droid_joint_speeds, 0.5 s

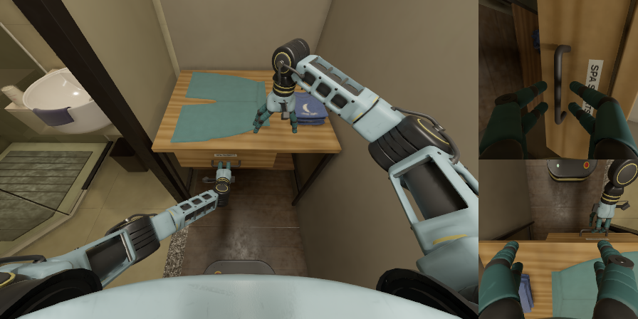R joints 76 23 -67 74 -108 103 136, 556 -122 363, 0 0 -100, 0 100 0, 112, tips 19 -66 131, 19 66 131, -19 66 131, -19 -66 131. L joints 25 8 -65 55 134 41 99, 576 68 62, 87 -1 -50, 50 0 87, 32, tips 19 24 131, 19 -24 131, -19 -24 131, -19 24 131. Torso joints 734. Base. Head 0 55. Camera 126 0 780, 57 0 -82, 0 -100 0

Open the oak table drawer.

[0.00, 0.00, 0.00, 0.00, 0.00, 0.00, 0.00, 0.00, 0.000, 0.000, 0.000, 0.000, 0.000, 0.000, 0.000, 0.000, 0.000, 0.000, 0.000, 0.000, 0.06, -0.10, 0.00, -0.23, -0.08, -0.09, 0.11, 0.71, 0.000, 0.000, 0.000, 0.000, 0.000, 0.000, 0.000, 0.000, 0.000, 0.000, 0.000, 0.000, 0.000, 0.000, 0.000, 0.000, 0.00, 0.00]
